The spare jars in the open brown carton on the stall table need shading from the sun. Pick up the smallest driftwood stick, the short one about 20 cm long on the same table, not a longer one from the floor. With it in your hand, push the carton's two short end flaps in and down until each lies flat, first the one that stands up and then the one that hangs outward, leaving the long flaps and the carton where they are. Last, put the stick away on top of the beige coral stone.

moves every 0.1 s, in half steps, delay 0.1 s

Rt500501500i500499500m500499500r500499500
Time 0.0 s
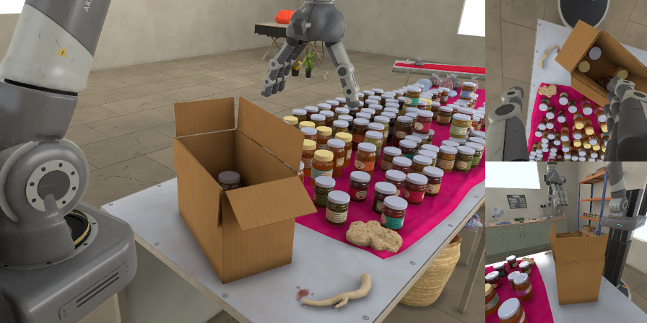C525 R536552458500600500416500555152t500408676i530590678m500590678r470590678e456472401

R507506497t500509500i500491500m500491500r500491500
R518514491t500512500i500488500m500488500r500488500
R533530483498502498500t500511499i500489499m500489499r500489499
R548546475498504498500t500508499i500490499m500490499r500490499
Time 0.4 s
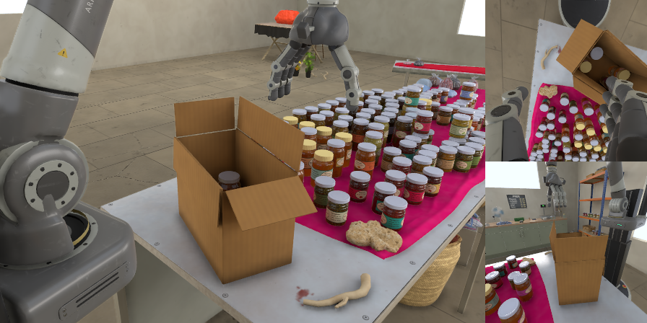C525 R539554456500600500416500555139t500417677i530580679m500580679r470580679e457472402

R557562471498506498500t500507500i500489500m500489500r500489500
R562572469498506498500t500506500i500488500m500488500r500488500
R559580471498506498500t500507500i500488500m500488500r500488500
R556584477499506496500t500507499i500488500m500488500r500488500
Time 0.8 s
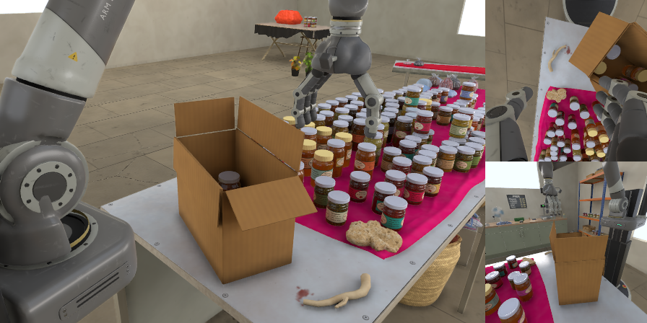C525 R551569450501600498419502558117t500425676i530566678m500566678r470566678e464476405

R551588482499506496500t500508499i500488500m500488500r500488500
R547590485499504496500t500509499i500488500m500488500r500488500
R542594489499504496500t500510500i500488500m500488500r500488500
R538596490499506496500t500510500i500495500m500495500r500495500
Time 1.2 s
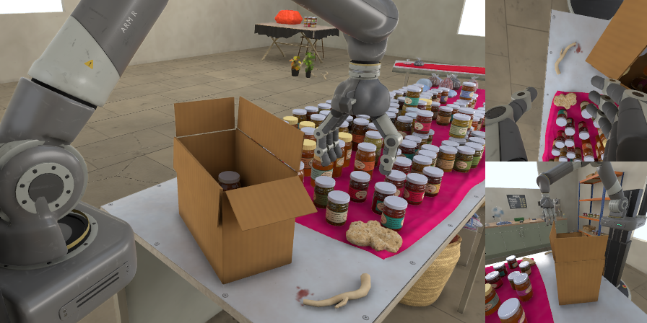C525 R562588446503600496421505562094t500434676i530552678m500552678r470552678e474484410

R532596489499506496500t500511500i500496500m500496500r500496500e536542528
R530598489499506496500t500511500i500498500m500498500r500498500
R526600488499504496500t500511500
R523602485499504496500t500502500i500496500m500496500r500496500
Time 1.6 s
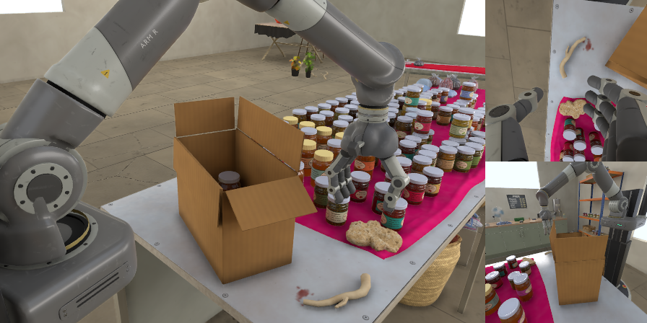C525 R570610443505600494424507565077t500446676i530547678m500547678r470547678e483493415

R515602484499506496500t500509499i500493499m500493499r500493499
R509602483499506496500t500503500i500498500m500498500r500498500
R504598485499504496500t500511499i500497500m500497500r500497500
R500592486499504496500t500500501i500504501m500504501r500504501
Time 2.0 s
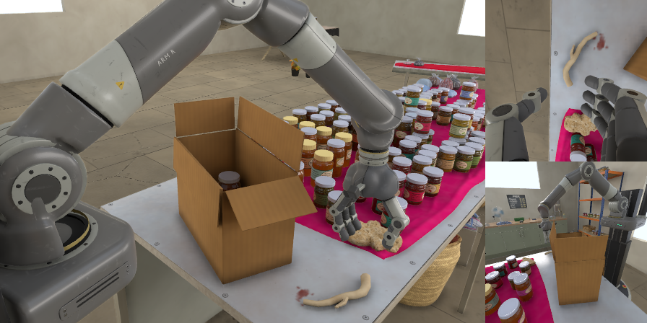C525 R573632439506599492427510568066t500453675i530542678m500542678r470542678e492504419

R498572489501504496500i500503500m500503500r500503500e513534518
R497550493501502496500e508524515
R498526498t500498500
R498510500
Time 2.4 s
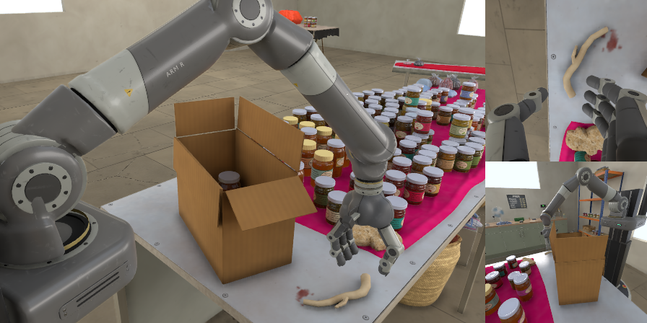C525 R573647437509599491429512569068t500453676i530545678m500545678r470545678e495512422

hold
hold
hold
R500502500t500501500i500499500m500499500r500499500
R500516500t500505500i500495500m500495500r500495500
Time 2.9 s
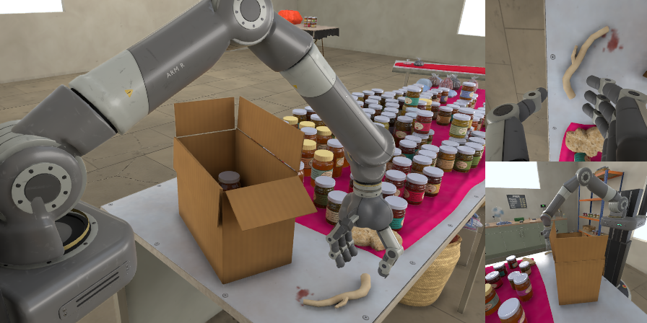C525 R573647437509599492429512569069t500453676i530545678m500545678r470545678e496513422

R500532500
R502548498t500505500i500495500m500495500r500495500
R502558498t500505500i500495500m500495500r500495500
R500550500t500505500i500495500m500495500r500495500
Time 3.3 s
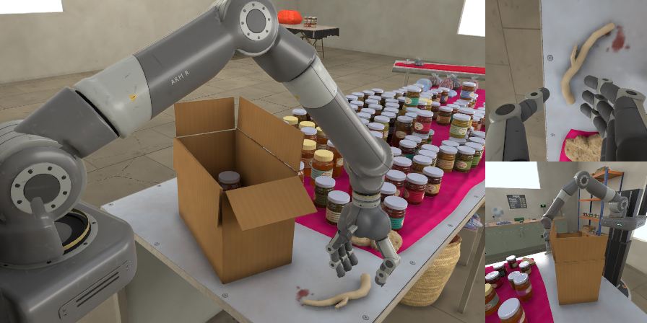C525 R573655437509599491429512569060t500457676i530540678m500540678r470540678e498517423

R498538500t500505500i500495500m500495500r500495500
R500530500t500505500i500495500m500495500r500495500
R500524500t500506500i500495500m500495500r500495500
R500514500t500506500i500495500m500495500r500495500
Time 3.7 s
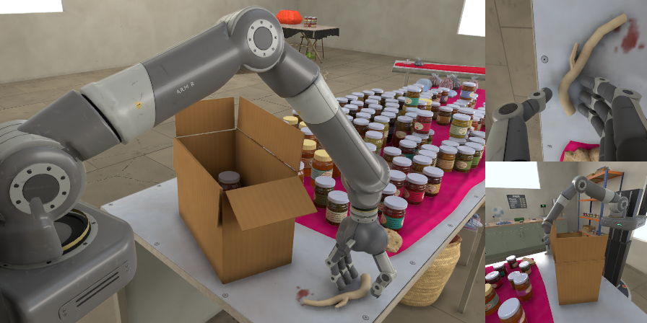C525 R573664437509599491429512569049t500462676i530534678m500534678r470535678e501523424

Rt500506500i500495500m500495500r500495500
Rt500506500i500495500m500495500r500495500
Rt500506500i500495500m500495500r500495500
Rt500506500i500495500m500495500r500495500
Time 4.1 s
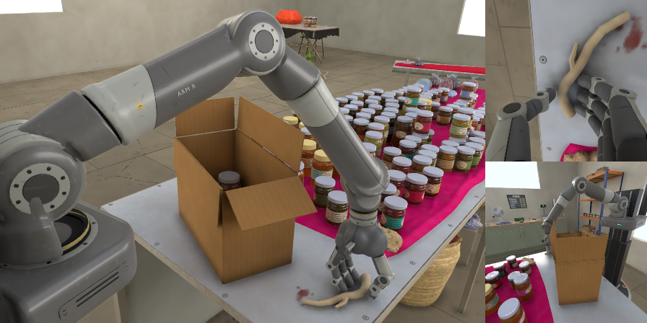C525 R573665437509599492429512569036t500469676i530529678m500529678r470529678e501524424

Rt500506500i500495500m500495500r500495500
Rt500500499i500501500m500495500r500501500
Rt500500499i500501500m500495500r500501500
Rm500495500
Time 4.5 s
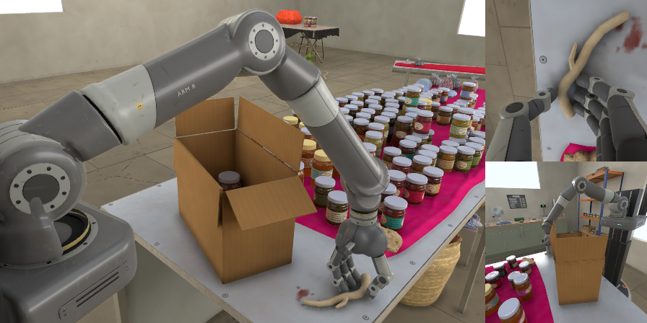C525 R573665437509599492429512569028t500471676i530527678m500523678r470527678e501524424

Rm500495500
Rm500495500
Rm500495500
Rm500495500
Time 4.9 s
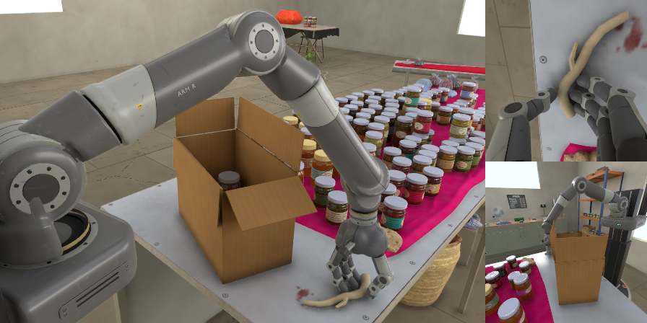C525 R573665437509599492429512569023t500471676i530528678m500517678r470528678e501524424

Rm500495500
Rm500495500
Rm500495500
Ri500499500m500499500r500499500
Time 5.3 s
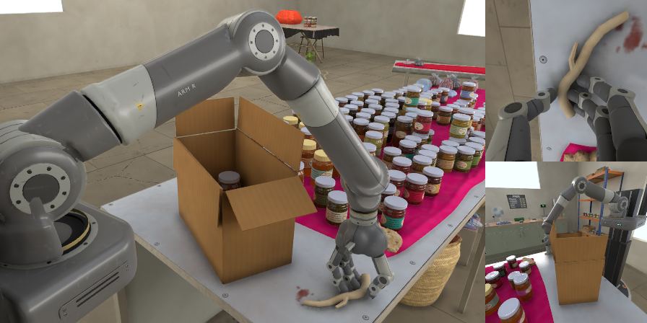C525 R573665437509599492429512569018t500471676i530528678m500512678r470528678e501524424

Rt500510497i500494498m500496498r500494498
Rt500519494i500489497m500492496r500489497
R500498500t500525490i500487496m500488494r500487496
R500486500
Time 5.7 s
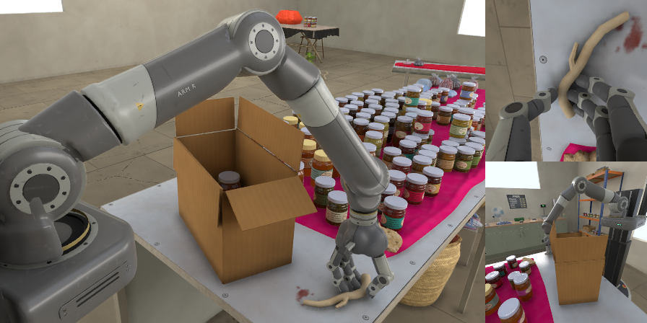C525 R573665437509599492429512569015t500473675i530526678m500511678r470525678e501524424

R500472500i500487496m500487494r500488496
R500456500t500523491m500487495
R498446500
R500450500
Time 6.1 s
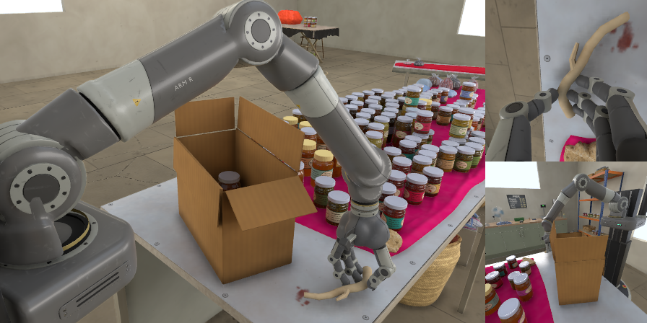C525 R573657437509599492429512569014t500474675i530526678m500511678r470525677e500520423

R500464500
R500482500
hold
hold
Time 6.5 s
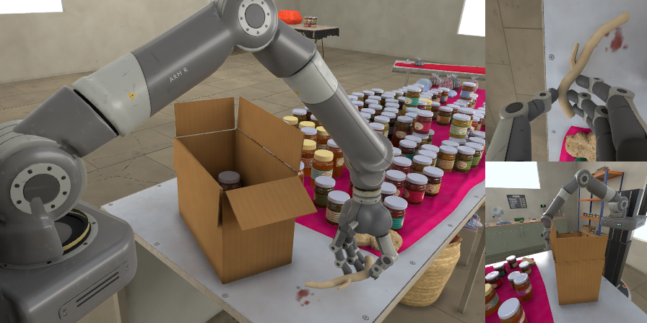C525 R573651437509599492429512569014t500474675i530526678m500511678r470525677e497515422

R505488507498506502500
R510472516498512502500e490502515
R514452527498522502500e485502520
R519434535498530502500e485502520
